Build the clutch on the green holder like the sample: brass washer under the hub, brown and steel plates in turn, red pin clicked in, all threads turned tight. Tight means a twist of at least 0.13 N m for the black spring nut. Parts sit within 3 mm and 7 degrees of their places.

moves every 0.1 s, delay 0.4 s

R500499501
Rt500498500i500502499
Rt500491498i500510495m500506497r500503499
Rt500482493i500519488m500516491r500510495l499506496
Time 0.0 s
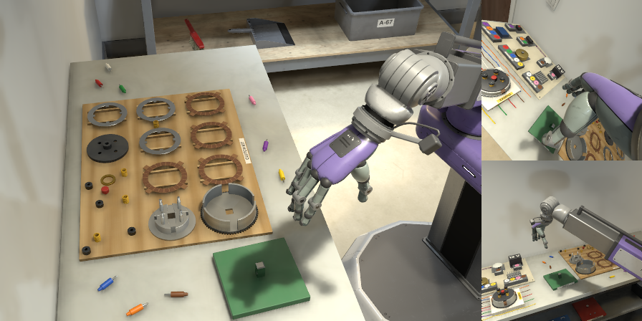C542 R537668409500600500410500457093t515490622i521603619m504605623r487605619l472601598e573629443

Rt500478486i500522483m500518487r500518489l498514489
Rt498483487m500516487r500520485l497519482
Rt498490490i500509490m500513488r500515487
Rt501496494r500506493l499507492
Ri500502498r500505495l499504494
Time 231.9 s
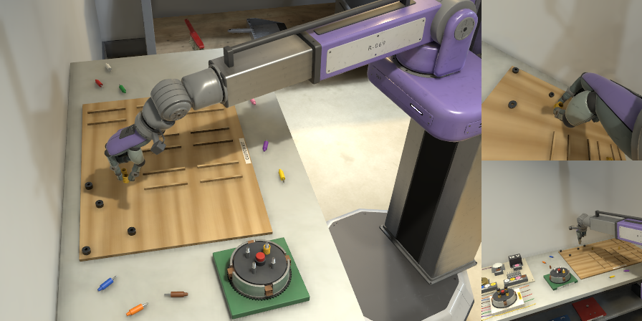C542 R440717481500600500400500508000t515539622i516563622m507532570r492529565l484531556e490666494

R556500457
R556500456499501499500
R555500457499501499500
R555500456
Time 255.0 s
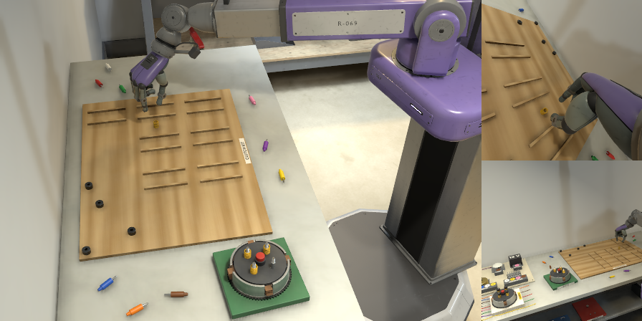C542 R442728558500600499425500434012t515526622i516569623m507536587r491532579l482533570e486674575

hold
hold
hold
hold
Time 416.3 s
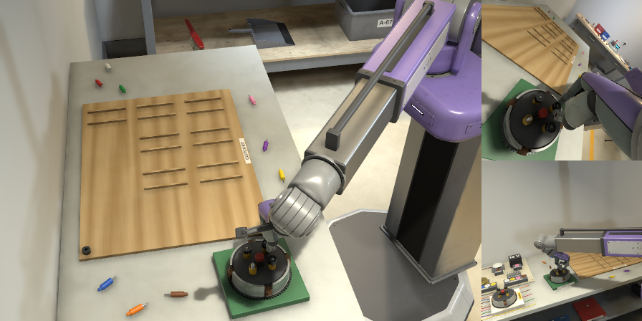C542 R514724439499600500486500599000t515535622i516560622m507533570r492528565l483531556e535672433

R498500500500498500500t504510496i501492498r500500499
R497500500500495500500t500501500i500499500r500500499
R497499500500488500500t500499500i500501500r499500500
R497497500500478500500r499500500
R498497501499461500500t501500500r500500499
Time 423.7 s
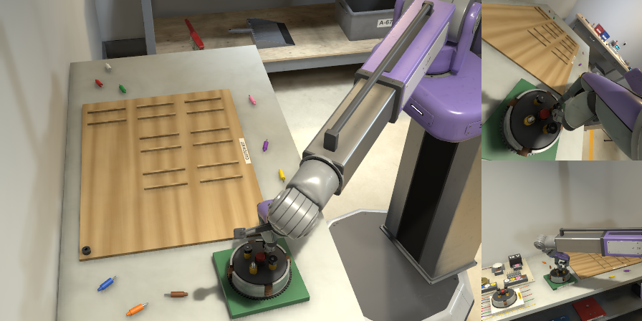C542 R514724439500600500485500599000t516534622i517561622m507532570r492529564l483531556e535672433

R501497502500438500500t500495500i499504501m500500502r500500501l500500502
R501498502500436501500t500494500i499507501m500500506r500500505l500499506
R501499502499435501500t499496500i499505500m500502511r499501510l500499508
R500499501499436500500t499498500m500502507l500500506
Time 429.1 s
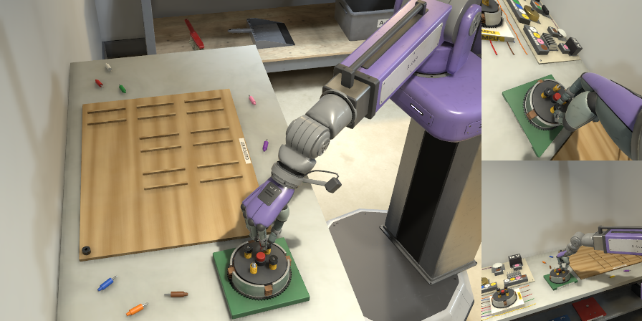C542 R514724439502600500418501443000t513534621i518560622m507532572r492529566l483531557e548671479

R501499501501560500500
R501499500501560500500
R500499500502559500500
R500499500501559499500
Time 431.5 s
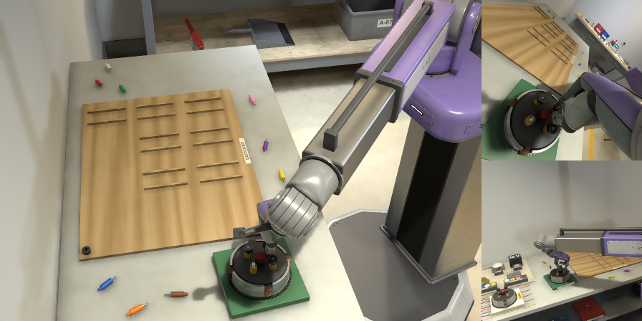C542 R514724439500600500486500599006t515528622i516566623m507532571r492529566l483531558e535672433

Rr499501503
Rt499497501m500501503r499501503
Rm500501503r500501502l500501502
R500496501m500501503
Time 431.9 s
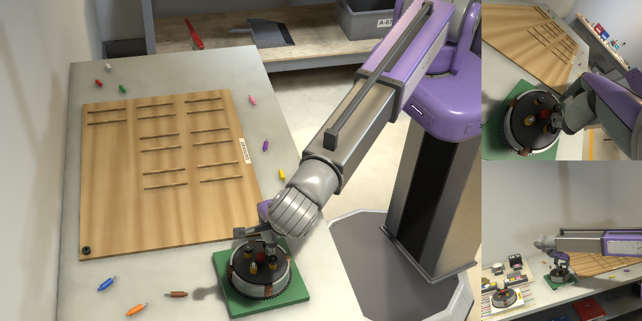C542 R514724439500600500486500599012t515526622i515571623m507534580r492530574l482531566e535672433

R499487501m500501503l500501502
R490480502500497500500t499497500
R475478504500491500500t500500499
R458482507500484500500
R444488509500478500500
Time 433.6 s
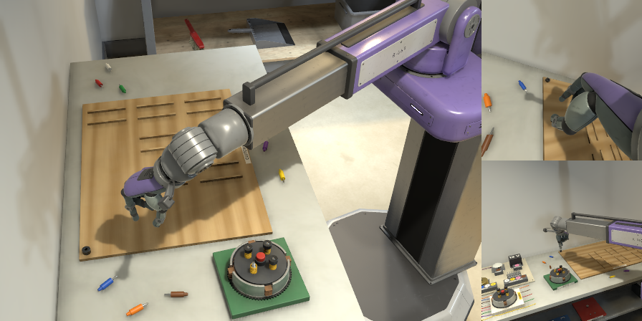C542 R450715447501600501404501529014t515525622i515571623m507536586r491532578l481532570e498664456

R466534506499480501500
R482532504499488501500
R494525502499494500500
R499514501
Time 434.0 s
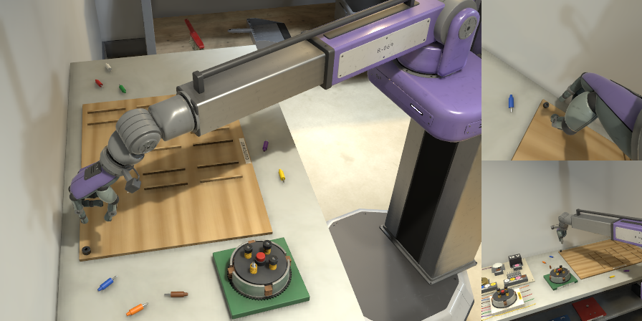C542 R425719450501600501401501484014t515525622i515571623m507536586r491532578l481532570e475666470

R500505501499499500500
hold
R501499501
hold
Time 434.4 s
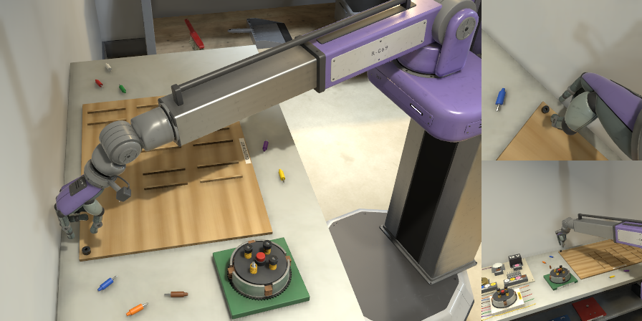C542 R418730451500600501405501470014t515525622i515571623m507536586r491532578l481532570e465677475

hold
hold
hold
hold
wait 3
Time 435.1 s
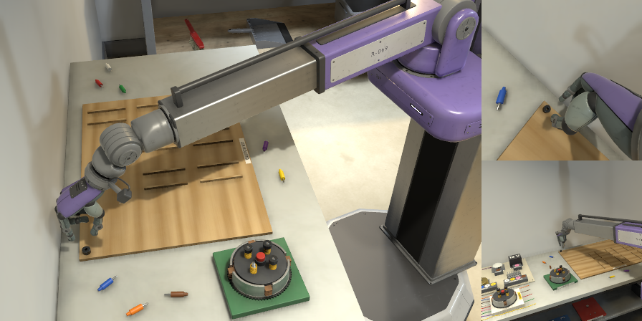C542 R418731451500600500405500469014t515525622i515571623m507536586r491532578l481532570e465678476

R501499500
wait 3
R502508498
R503518494
R503523494
R501519497
R501511500
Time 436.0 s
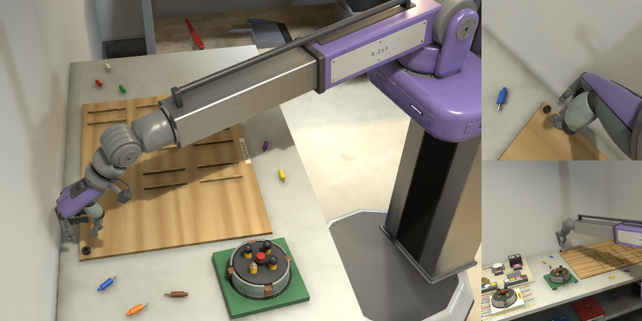C542 R418732451500600500405500469014t515525622i515571623m507536586r491532578l481532570e465678475

hold
hold
hold
Rt500501500i499497500
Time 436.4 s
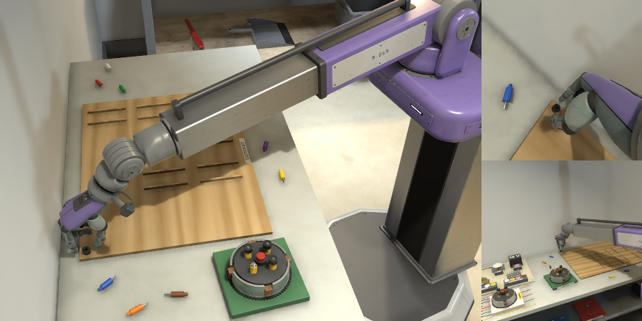C542 R418739449500600500405500469014t515525622i515571623m507536586r491532578l481532570e465685473

Rt500504500i500494499
Ri500493499
Rt500504500
Rt500504500i500500501
Rt500504500
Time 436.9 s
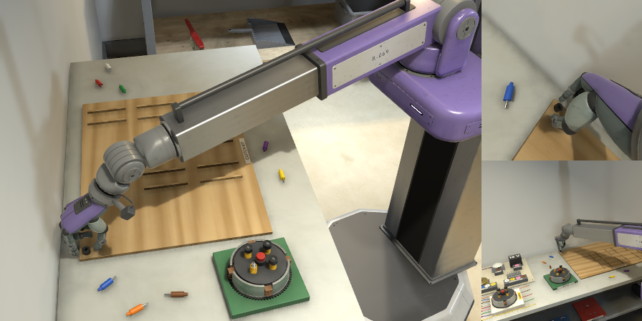C542 R418740448500600500405500469013t515525622i515570623m507536586r491532578l481532570e465686473

Rt500504500i500499500
Rt500504500i500497500
Rt500504500i500496499
Rt500505500i500496499
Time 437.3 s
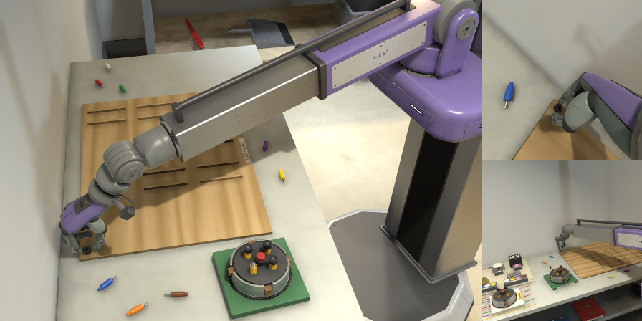C542 R418740448500600500405500469006t515529622i515564622m507536586r491532578l481532570e465686473

Rt501502499i500499500
R500500501500500501500t501506497i501495499m500500498r500499498l501500499
Rt501509496i501491498m500498496r500499496l502499496
Rt501508497m500498496
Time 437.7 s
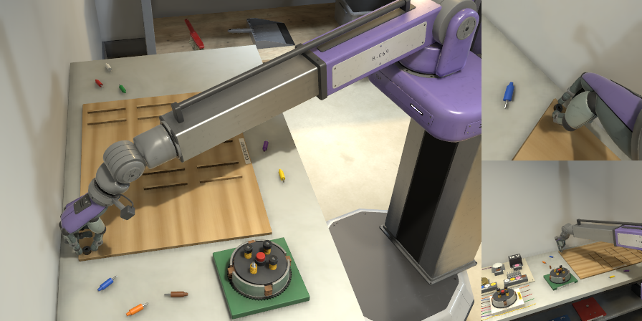C542 R418740448500600500405500469002t515532622i516563622m507536586r491532578l481532570e465686473

Rm500498496r500499496l502500496
Rm500498496r500499496l502500496
Rm500499496r500499496l501500496
Rm500499496r500499496l501499496
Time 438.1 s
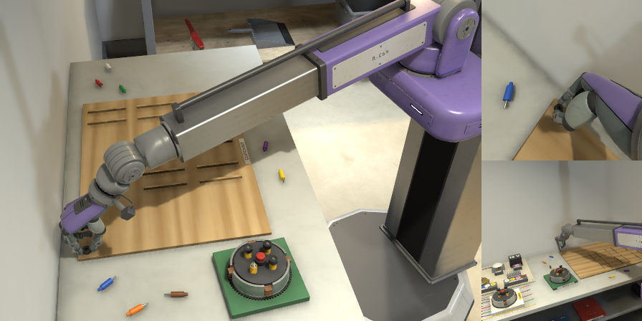C542 R418740448500600500405500469000t515534621i516562622m507536585r491531577l482532570e465686473

R501497501m500499496r500499496l501499496
R501495501m500499496r500499496
R501491501m500499496r500499496l500500498
R501486501t502506499i501494499m500499496r500500496
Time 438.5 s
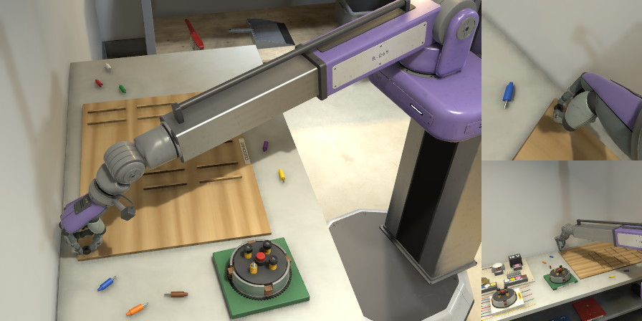C542 R418740448500600500405500469000t515534621i516562622m507533580r492530572l483531563e465686473

R501476501500497500500t501503500i500497500m500500498l500501500
R503465500500491500500t501502500m500501501r500501499l500501502
R510456499500481500500m500501503r500501501l500501504
R521450496499470500500t500504499m500501504r500501502
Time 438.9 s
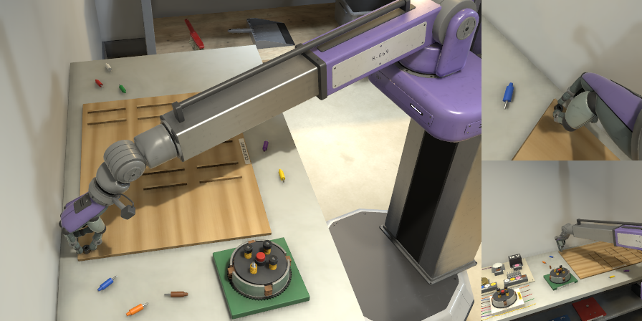C542 R418740448500600500405500469000t515534621i516562622m507532575r492529569l484530559e466685473

R533454493500462499500
R542464491500458499500
R547478489499457499500t501506498i501495499l501500501
R550489489499456499500t501507498i501494499m500500498r500499498l501500500
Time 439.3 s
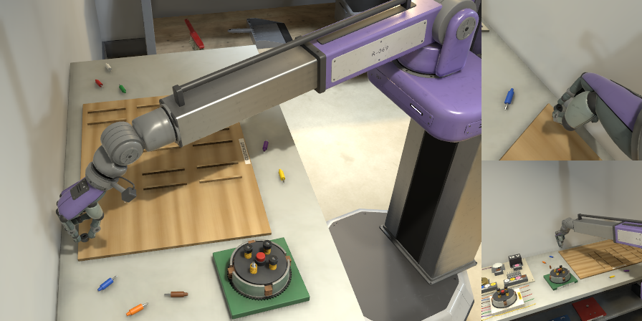C542 R420727448499600501409500458000t515533622i516562622m507533574r492529567l483531560e466675475

R549495489499456500500i501493499m500500497r500499496l501500499
R549498489500455500500t501508497i501492498m500499496l501500498
R548499489500455500500m500500496r500500496l501500498
R547499490500456499500r499500496l501500498
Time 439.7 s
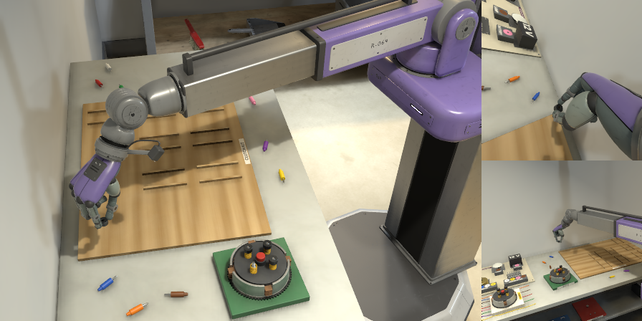C542 R435713444500600501444500417000t515533622i516562622m507533577r492530569l483531561e470662481

R547499490499456499500m500500497
R548500489500455499500
R548500489500455499500
R550500489500456499500
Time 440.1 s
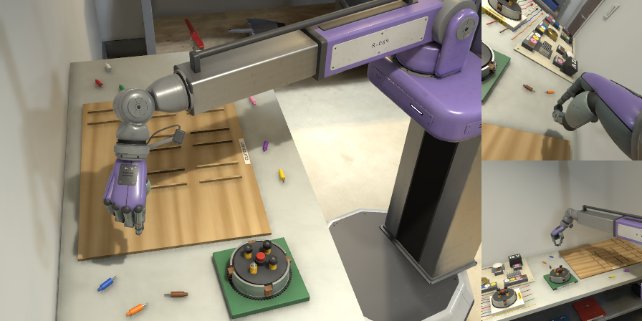C542 R453712440498600500500500400000t515534622i516561622m507533573r492529566l483531559e473661480

R553500489500456499500
R556500487501456499500
R558502486502458498500
R556506487502464498500
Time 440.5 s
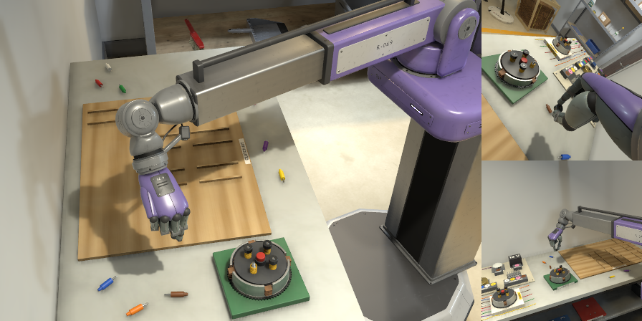C542 R471712435498600499556500417000t515534621i516561622m507533570r492529565l483531557e475661470

R546512490502473499500
R531516494501482499500
R516515498501491499500
R507509500501496499500
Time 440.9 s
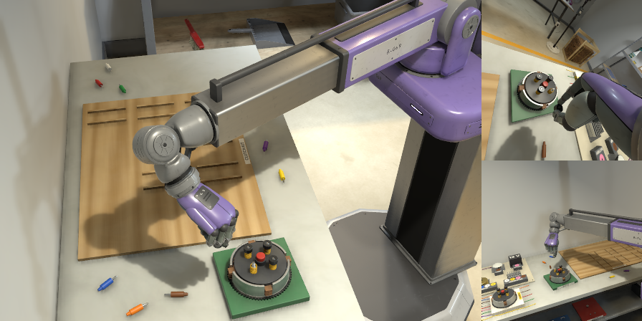C542 R492713430499600498592500462000t515534621i516561622m507533570r492529565l483531557e485662454

R503503500
hold
hold
hold
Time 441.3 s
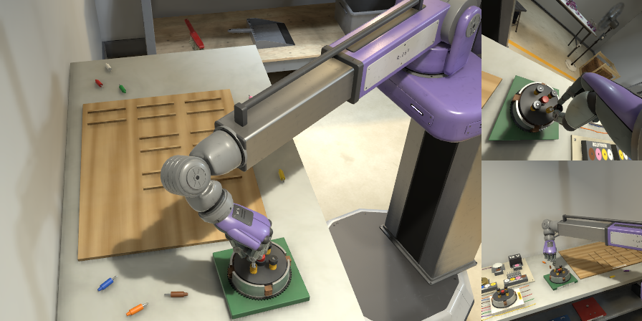C542 R505718427500600500599500488000t515534621i516561622m507533570r492529565l483531557e495667444

R500499502
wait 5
R501500501
R502502502
R502504503
R501505503
R500505502
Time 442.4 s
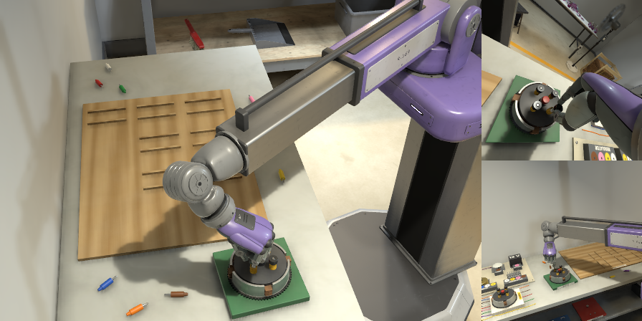C542 R506719426500600500599500489000t515534621i516561622m507533570r492529565l483531557e496668443

R500505501
R501504501
R501502501
hold
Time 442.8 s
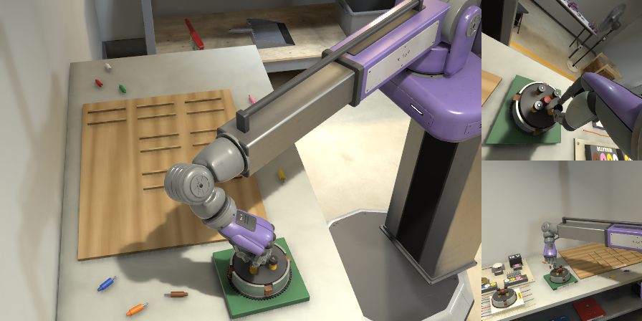C542 R507721427500600500599500489000t515534621i516561622m507533570r492529565l483531557e496669444

hold
R501499501499503500500t502510497i501491498
R501499501499507500500t503516494i502485496l500500501
R500499502499513501500t503517494
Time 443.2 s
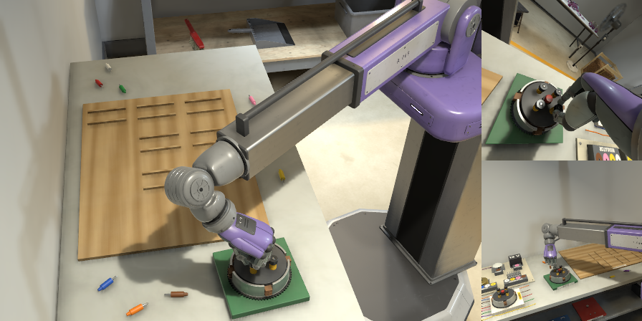C542 R507723427500600500599500489000t515534621i516561622m507533570r492529565l483531557e496671444

R500499501500521501500t503519493i503483495r500500498l501500500
R500500501500537500500
R500500501500552500500
R501500502499561500500
R501500501499562501500
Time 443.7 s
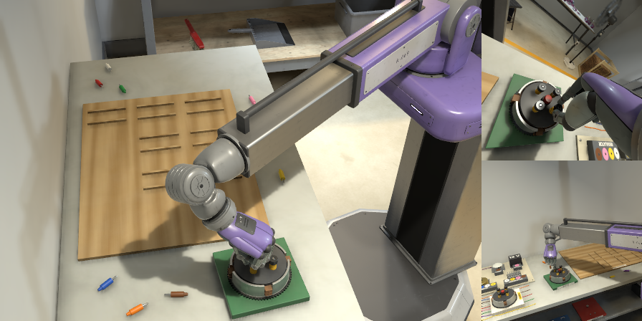C542 R507723427500600500598500481000t515534621i516560622m507533570r492529565l482531557e497671446

R500500501499563501500
R500501501500563501500
R500501501499563501500
R501500501499562501500
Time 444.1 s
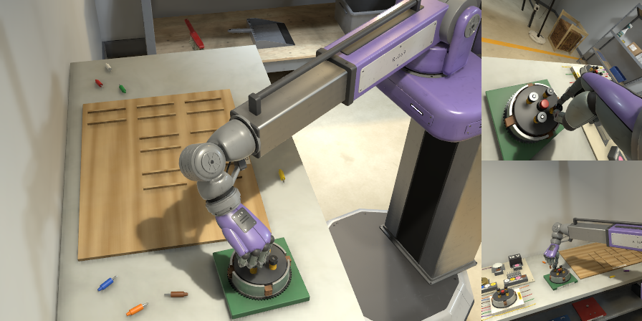C542 R507723427500600501569501427000t515534622i517560622m507533570r492529564l483531557e503671461

R501500501500562501500
R501500501500560501500
R500500501500560502500
R500500501501560502500
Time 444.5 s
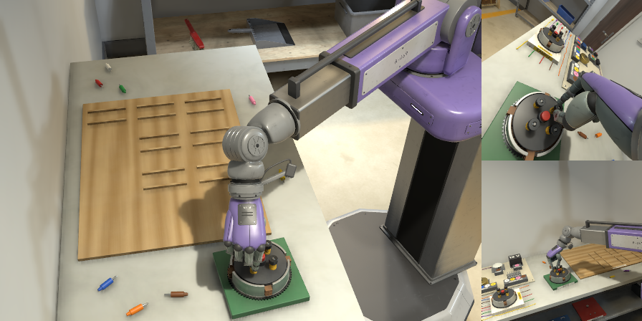C542 R507723426501600501491501400000t514534621i517560622m507533570r492529564l483531557e523671471

R500500501501561501500t506518493
R500500501501562501500
R500500501501563501500
R500500501502564501500
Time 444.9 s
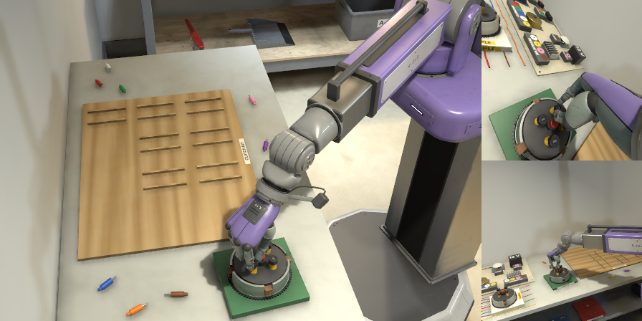C542 R507723426501600500421501438000t514535621i517560622m507533570r492529564l483531557e541671466

R500500500502564500500
R501500500502563500500
R501500500501564500500
R500500501501562499500
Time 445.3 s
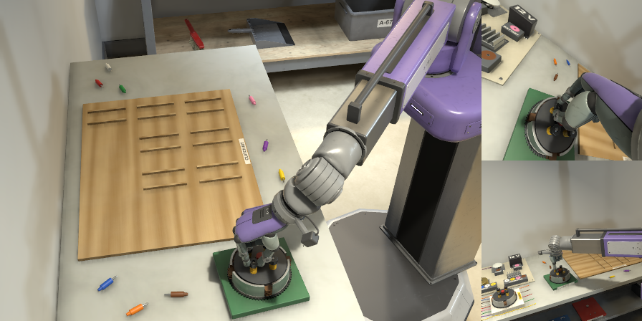C542 R506723427501600499400501506000t515535622i517560622m507533570r492529564l483531557e547671448

R500499500502544499500
R500499500502521499500
R501499501501505499500
hold
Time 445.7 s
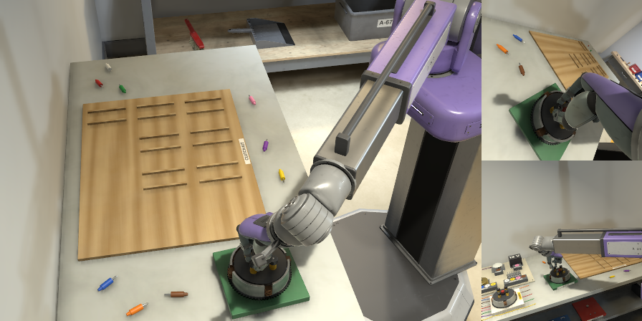C542 R507723427499600499448501585000t516535622i517560622m507533570r492529564l483530557e537671427

hold
R500500500500498499500t503511496i501490497r500500499
R500500500500495500500t500502500i500498500r500500499l501500500
R501499501500487500500t500499500i501500500r499500500l499500500
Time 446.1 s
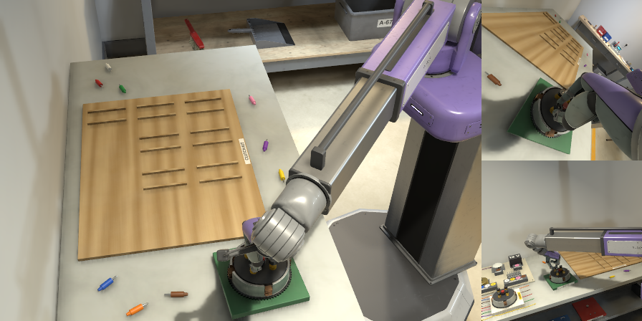C542 R506723426500600500484500599000t516535622i517560622m507533570r492529564l483530557e528671421

R501498501500478500500i500499500r499500500l500500501
R500497501500461500500t500499500i500499500r499500500l500500501
R500497501499447500500t500499500i499500500r501500500l501500500
R501497502500437500500t500496500i500503501
